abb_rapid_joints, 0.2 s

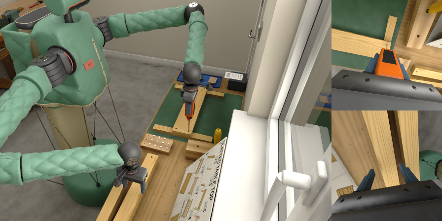R joints 100 83 -113 122 -96 78 -50, 581 -496 80, 0 0 -100, -100 0 0, 69. L joints 101 23 -102 105 97 -80 82, 700 -66 190, 2 1 -100, 1 -100 -1, 42. Torso joints 602. Base. Camera 903 -1049 1009, -24 73 -64, 95 32 0
T_ROB_R: MoveAbsJ [100.0,82.8,-112.5,122.0,-96.4,78.4,-50.4], vmax, fine, tool0;
T_ROB_R: g_MoveTo 69.2;
T_ROB_L: MoveAbsJ [101.2,22.6,-101.9,105.3,96.7,-80.1,81.5], vmax, fine, tool0;
T_ROB_L: g_MoveTo 41.8;
Set_torso [602.0];
Set_base [0.0,0.0,0.0];

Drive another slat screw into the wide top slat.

T_ROB_R: MoveAbsJ [100.0,82.8,-112.5,122.0,-96.3,78.5,-50.4], vmax, fine, tool0;
T_ROB_L: MoveAbsJ [100.6,22.7,-102.2,105.4,96.2,-79.5,81.2], vmax, fine, tool0;
T_ROB_L: g_MoveTo 32.1;
